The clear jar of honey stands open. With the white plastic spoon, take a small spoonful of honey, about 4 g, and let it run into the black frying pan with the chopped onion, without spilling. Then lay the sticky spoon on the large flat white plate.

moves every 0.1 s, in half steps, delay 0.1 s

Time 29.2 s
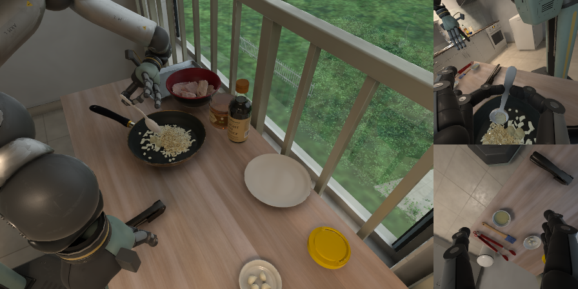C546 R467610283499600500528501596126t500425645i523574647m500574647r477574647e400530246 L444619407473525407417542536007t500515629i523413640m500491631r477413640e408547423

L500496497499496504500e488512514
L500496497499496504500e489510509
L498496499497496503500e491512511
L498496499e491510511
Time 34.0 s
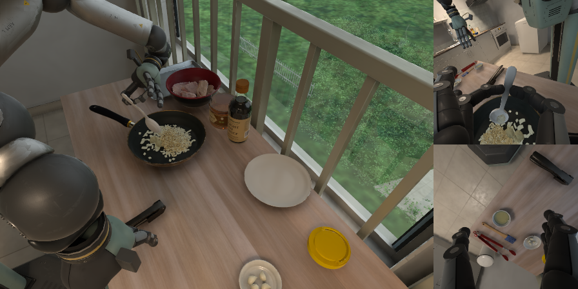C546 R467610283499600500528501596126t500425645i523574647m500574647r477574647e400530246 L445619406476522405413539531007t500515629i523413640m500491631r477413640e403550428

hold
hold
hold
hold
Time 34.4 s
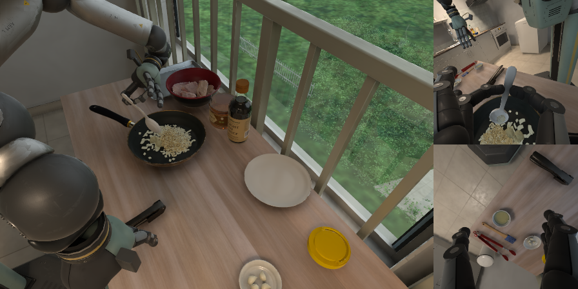C546 R467610283499600500528501596126t500425645i523574647m500574647r477574647e400530246 L445619406476522405413539531007t500515629i523413640m500491631r477413640e403550428

hold
hold
hold
hold
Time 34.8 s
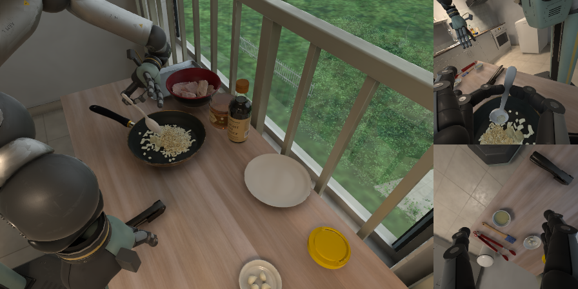C546 R467610283499600500528501596126t500425645i523574647m500574647r477574647e400530246 L445619406476522405413539531007t500515629i523413640m500491631r477413640e403550428

hold
hold
hold
hold
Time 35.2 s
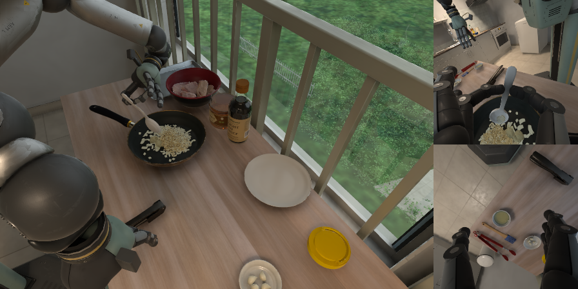C546 R467610283499600500528501596126t500425645i523574647m500574647r477574647e400530246 L445619406476522405413539531007t500515629i523413640m500491631r477413640e403550428

hold
hold
hold
hold
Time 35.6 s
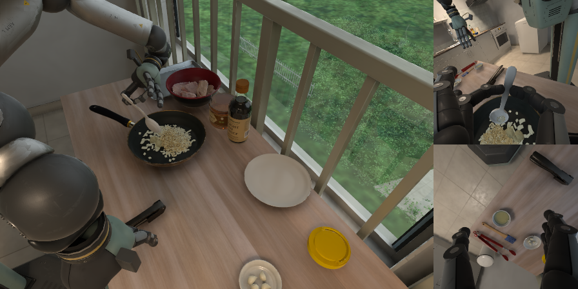C546 R467610283499600500528501596126t500425645i523574647m500574647r477574647e400530246 L445619406476522405413539531007t500515629i523413640m500491631r477413640e403550428

hold
hold
hold
hold
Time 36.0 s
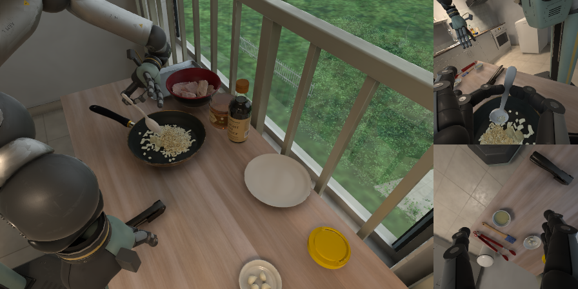C546 R467610283499600500528501596126t500425645i523574647m500574647r477574647e400530246 L445619406476522405413539531007t500515629i523413640m500491631r477413640e403550428

hold
hold
hold
hold
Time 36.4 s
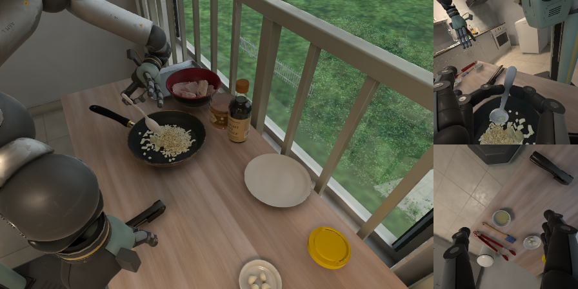C546 R467610283499600500528501596126t500425645i523574647m500574647r477574647e400530246 L445619406476522405413539531007t500515629i523413640m500491631r477413640e403550428

hold
hold
hold
hold
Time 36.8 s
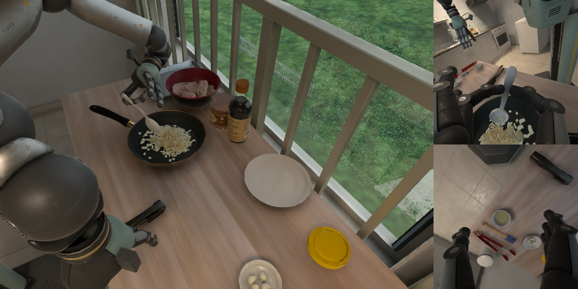C546 R467610283499600500528501596126t500425645i523574647m500574647r477574647e400530246 L445619406476522405413539531007t500515629i523413640m500491631r477413640e403550428

hold
hold
hold
hold
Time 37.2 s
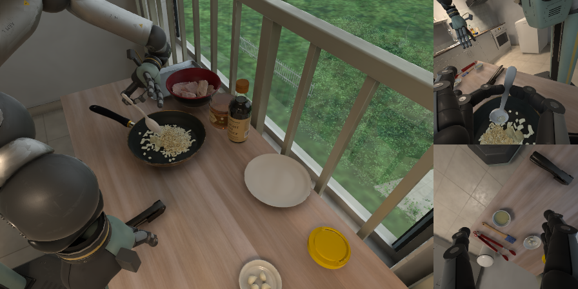C546 R467610283499600500528501596126t500425645i523574647m500574647r477574647e400530246 L445619406476522405413539531007t500515629i523413640m500491631r477413640e403550428

hold
hold
hold
hold
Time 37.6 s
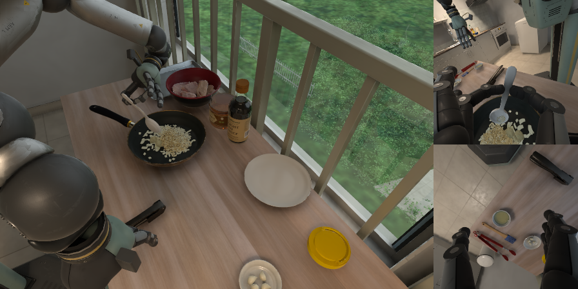C546 R467610283499600500528501596126t500425645i523574647m500574647r477574647e400530246 L445619406476522405413539531007t500515629i523413640m500491631r477413640e403550428

hold
hold
hold
hold
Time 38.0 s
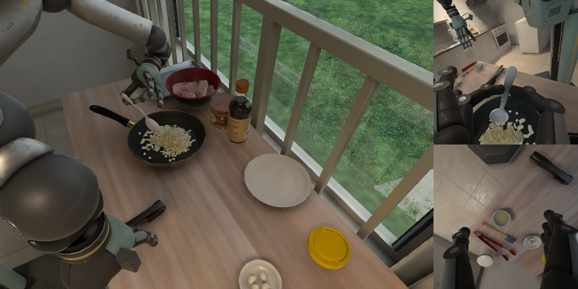C546 R467610283499600500528501596126t500425645i523574647m500574647r477574647e400530246 L445619406476522405413539531007t500515629i523413640m500491631r477413640e403550428

hold
hold
hold
hold
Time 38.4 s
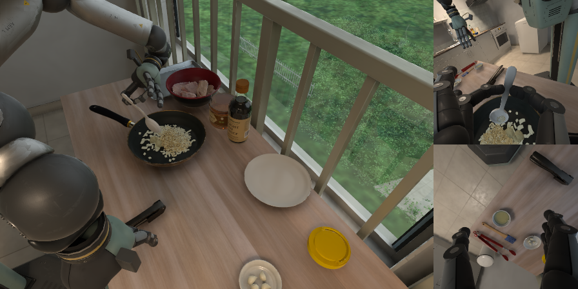C546 R467610283499600500528501596126t500425645i523574647m500574647r477574647e400530246 L445619406476522405413539531007t500515629i523413640m500491631r477413640e403550428

hold
hold
hold
hold
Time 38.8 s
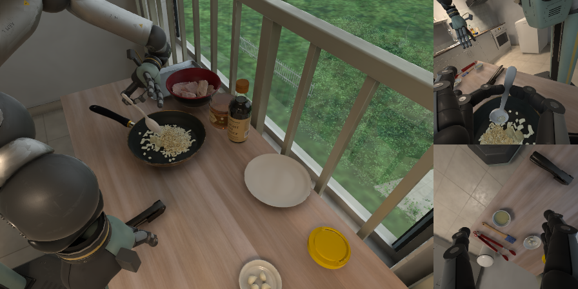C546 R467610283499600500528501596126t500425645i523574647m500574647r477574647e400530246 L445619406476522405413539531007t500515629i523413640m500491631r477413640e403550428

hold
hold
hold
hold
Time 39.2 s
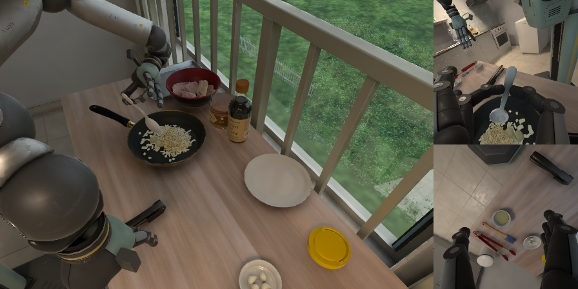C546 R467610283499600500528501596126t500425645i523574647m500574647r477574647e400530246 L445619406476522405413539531007t500515629i523413640m500491631r477413640e403550428

hold
hold
hold
hold
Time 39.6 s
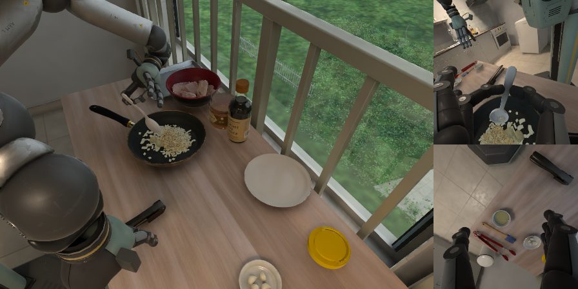C546 R467610283499600500528501596126t500425645i523574647m500574647r477574647e400530246 L445619406476522405413539531007t500515629i523413640m500491631r477413640e403550428

hold
hold
hold
hold
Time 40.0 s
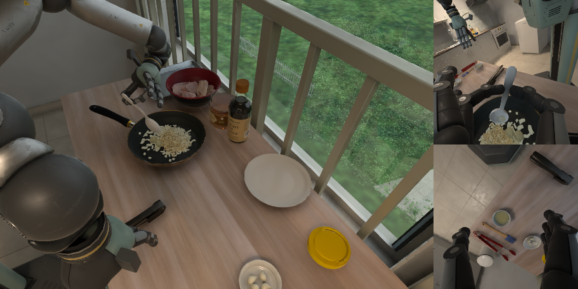C546 R467610283499600500528501596126t500425645i523574647m500574647r477574647e400530246 L445619406476522405413539531007t500515629i523413640m500491631r477413640e403550428

hold
hold
hold
hold
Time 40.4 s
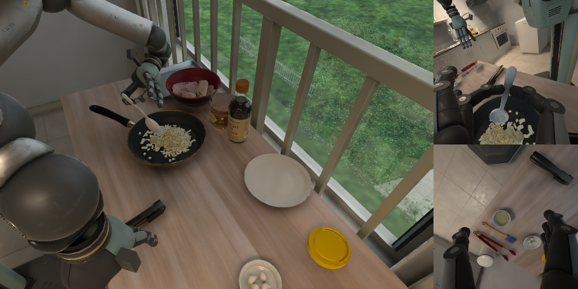C546 R467610283499600500528501596126t500425645i523574647m500574647r477574647e400530246 L445619406476522405413539531007t500515629i523413640m500491631r477413640e403550428

hold
hold
hold
hold
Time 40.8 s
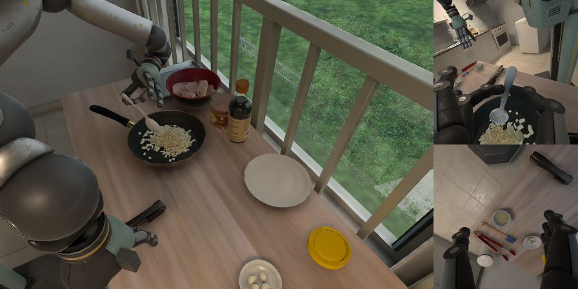C546 R467610283499600500528501596126t500425645i523574647m500574647r477574647e400530246 L445619406476522405413539531007t500515629i523413640m500491631r477413640e403550428

hold
hold
hold
hold
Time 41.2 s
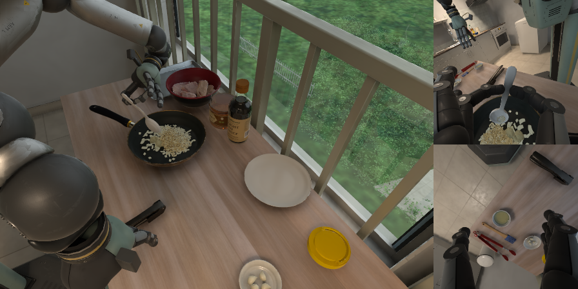C546 R467610283499600500528501596126t500425645i523574647m500574647r477574647e400530246 L445619406476522405413539531007t500515629i523413640m500491631r477413640e403550428

L490498499505510491500e501492496
L484500500510520482500e498478490
L482500500512524476500
L482502500513524475500
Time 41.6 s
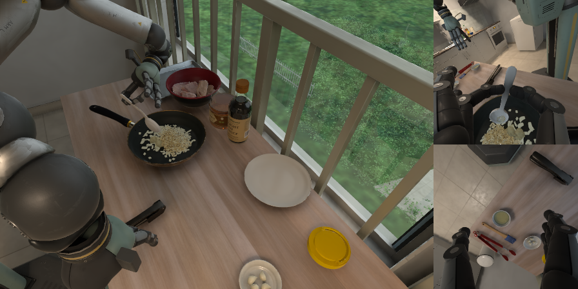C546 R468610283499600500528501596126t500425645i523574647m500574647r477574647e400530246 L444619407471527408418543538007t500515629i523413640m500491631r477413640e403547427

L483502501516524474500
L485504503518524476500
L483504501518524473500
L483504501518522473500
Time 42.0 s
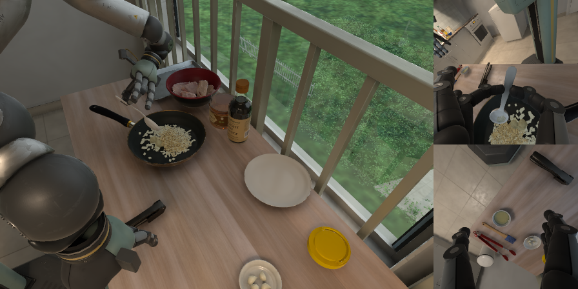C546 R467610283499600500528501596126t500425645i523574647m500574647r477574647e400530246 L440620407463540416433551554007t500515629i523413640m500491631r477413640e403539422

L483504501519520474500
L486508501521520476500
L490508499522518474500
L494510495520516473500
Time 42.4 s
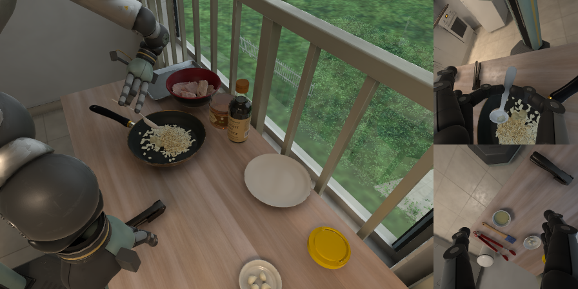C546 R467609283499600500528501596126t500425645i523574647m500574647r477574647e400530246 L437623408460561431456553572007t500515629i523413640m500491631r477413640e400530417

L502512488520516473500
L510516482523514472500
L519518474524510471500e469486503
L524518471523508472500r500499500e471492507
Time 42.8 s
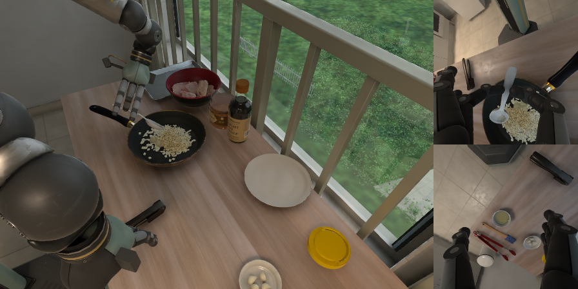C546 R467609283499600500528501596126t500425645i523574647m500574647r477574647e400530246 L438626407465576444474549583007t500515629i523413640m500491631r477413640e394523414

L529520469523508472500e477498509
L534522466524506471500i500501501m500505497r500501500e480508517
L543524461526504472500r500501500e490518521
L556524458526502472500r500502501
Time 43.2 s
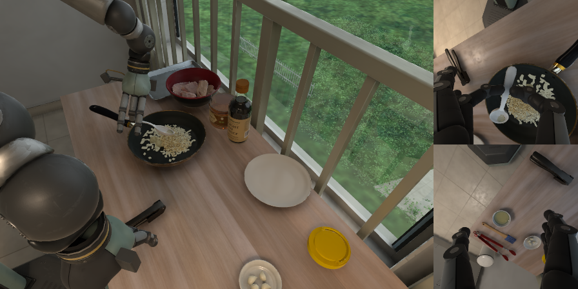C546 R467610283499600500528501596126t500425645i523574647m500574647r477574647e400529246 L445632400482591463490535593007t500515629i523413640m500491631r477412640e387522417

L574524455522500477500i500502501
L588522451520496480500i500501500
L595520449516494484500i500501501
L597518451512494486500i500501501r500501501e583512457
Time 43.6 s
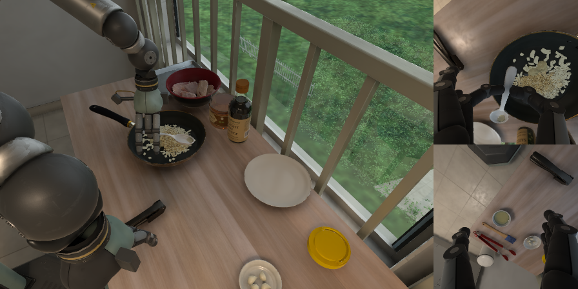C546 R467609283499600500528501596126t500425645i523574647m500574647r477574647e400530246 L458637393496597478495522597007t500515629i523414641m500491631r477414641e395525416

L597516453510494488500e584522459
L597516453509494489500i500500499r500500499e583534463
L593520458508494491500i500498499r500499499e578544466
L589522460506496492500i500497498r500498498e575548464
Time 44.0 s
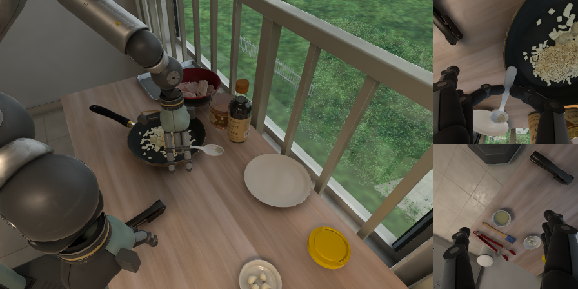C546 R467610283499600500528501596126t500425645i523574647m500574647r477574647e400529246 L482642381507599488491512599007t500515629i523415642m500491631r477415642e412530407

L582522465505496494500r500497499e568548460
L575522469504496495500r500498499
L569524471504496495500
L566522474501496496500
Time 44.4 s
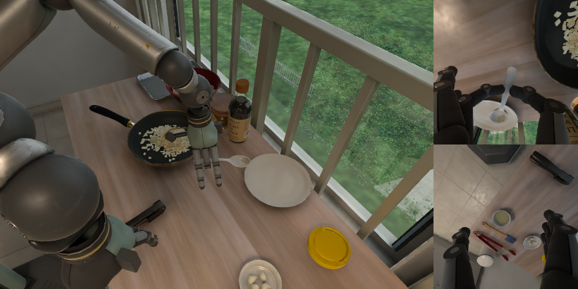C546 R468610283499600500528501596126t500425645i523574647m500574647r477574647e400530246 L501648374510599493488508599007t500515629i523413640m500491631r477412640e427539398

L565522476500496497500
L563522478
L554518480501498498500i500501501r500501501
L541512482503498497500m500504498r500502501
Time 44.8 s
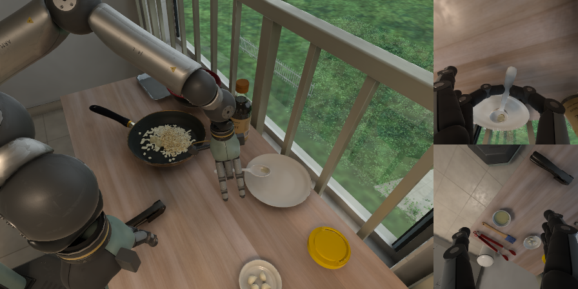C546 R467610283499600500528501596126t500425645i523574647m500574647r477574647e400530246 L516653369512599494486508599007t500515629i523413640m500491631r477412640e437547387

L522506490r500501501
L505500497i500500499
Li500499499r500499499
hold
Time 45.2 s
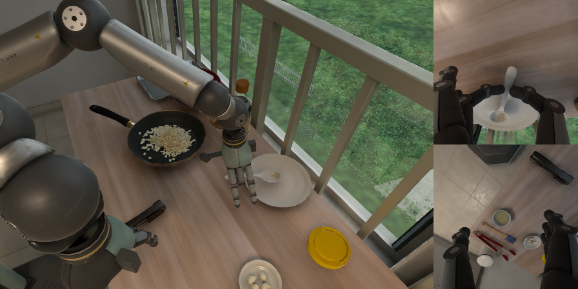C546 R468610283499600500528501596126t500425645i523574647m500574647r477574647e400529246 L522656367512599495485507599007t500515629i523414641m500491631r477413641e441551381

hold
hold
hold
L500496500
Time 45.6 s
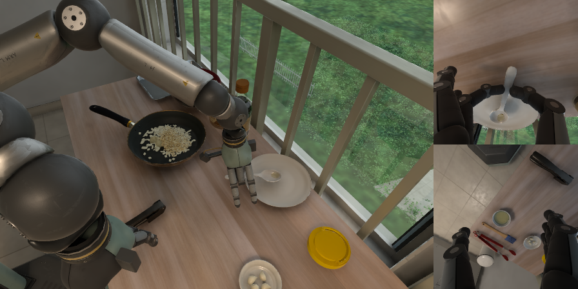C546 R468610283499600500528501596126t500425645i523574647m500574647r477574647e400529246 L522656367513599495485507599007t500515629i523412640m500491631r477413640e441551381

hold
hold
L496498499
hold
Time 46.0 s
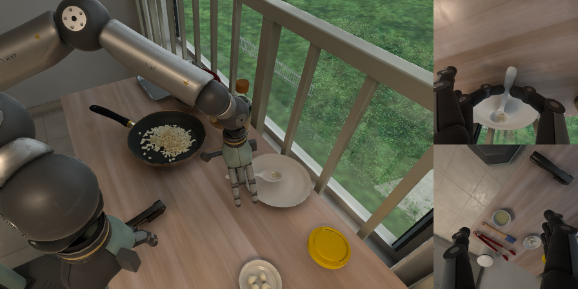C546 R467610283499600500528501596126t500425645i523574647m500574647r477574647e400530246 L522655367513599495485507599007t500515629i523412640m500491631r477413640e441551381

hold
hold
hold
hold
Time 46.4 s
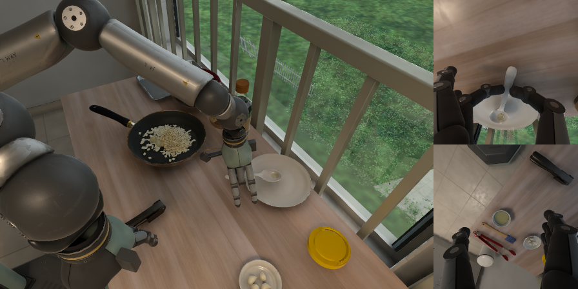C546 R467610283499600500528501596126t500425645i523574647m500574647r477574647e400530246 L522655367513599495485507599007t500515629i523412640m500491631r477413640e441551381

hold
hold
hold
L498508499
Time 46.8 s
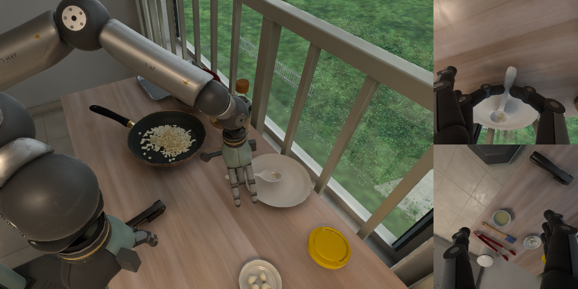C546 R467610283499600500528501596126t500425645i523574647m500574647r477574647e400530246 L522655367513599495485507599007t500515629i523412640m500491631r477413640e441551381

L498518499
L497524500
L496522499
L497512497
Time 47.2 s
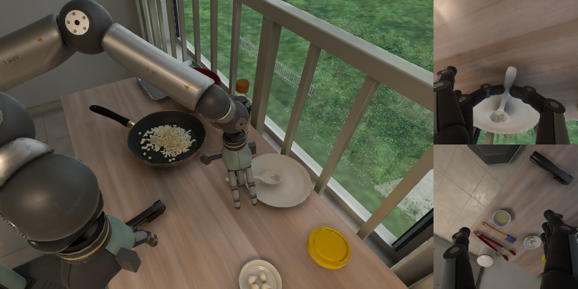C546 R468610283499600500528501596126t500425645i523574647m500574647r477574647e400530246 L522659367513599495485507599007t500515629i523412640m500491631r477413640e442553381

hold
hold
hold
hold
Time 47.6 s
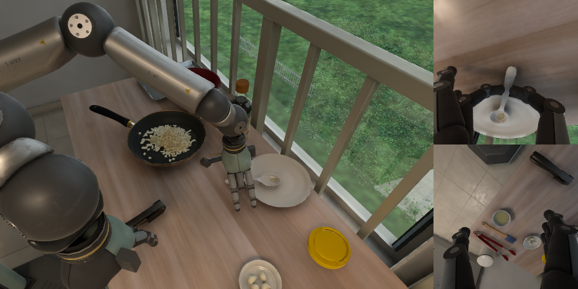C546 R467610283499600500528501596126t500425645i523574647m500574647r477574647e400529246 L522661367513599495485507599007t500515629i523412640m500491631r477413640e442554381

hold
hold
hold
hold
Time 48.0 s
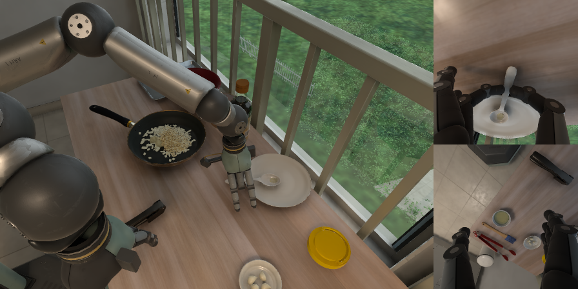C546 R468610283499600500528501596126t500425645i523574647m500574647r477574647e400530246 L522661367513599495485507599007t500515629i523412640m500491631r477413640e442554381

hold
hold
hold
hold
